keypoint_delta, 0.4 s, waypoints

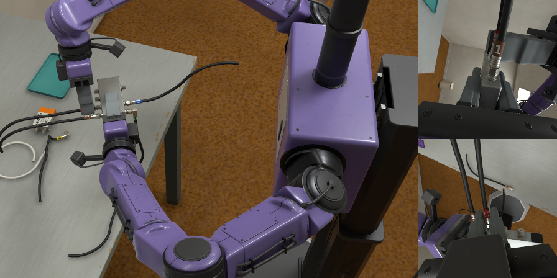R -234 935 837, 10 94 -33, -22 34 91, 12. L -181 940 855, -20 0 98, 0 -100 0, 24. Camera 2049, 3 78 63, 100 -4 0

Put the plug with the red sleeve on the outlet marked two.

R498498500496503511502495489 L502499501500524500499477499
